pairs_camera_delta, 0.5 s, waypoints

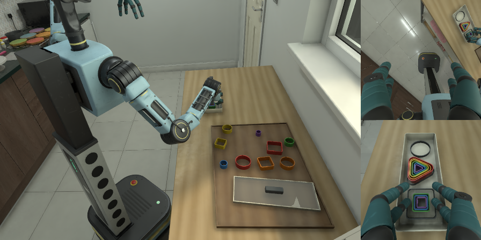R 170 -106 1325, 12 21 97, 99 -4 -12, 43, tips 19 -30 131, 19 29 131, -19 30 131, -19 -30 131. L -250 -539 1242, 10 79 60, 73 35 -59, 112, tips 19 66 131, 19 -66 131, -19 -66 131, -19 66 131. Base. Camera 775, -10 -79 -60

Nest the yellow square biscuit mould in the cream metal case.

R: position x=-2 y=+26 z=-106 rotation rx=+0.7 ry=+4.9 rz=+3.8 grip=+10 thumb thumb_x=+0 thumb_y=-5 thumb_z=+0 index index_x=+0 index_y=+6 index_z=+0 middle middle_x=+0 middle_y=+5 middle_z=+0 ring ring_x=+0 ring_y=-5 ring_z=+0 | L: position x=+0 y=+0 z=+0 rotation rx=+0.0 ry=+0.0 rz=+0.0 | base forward=+0 left=+0 turn_left=+0.0
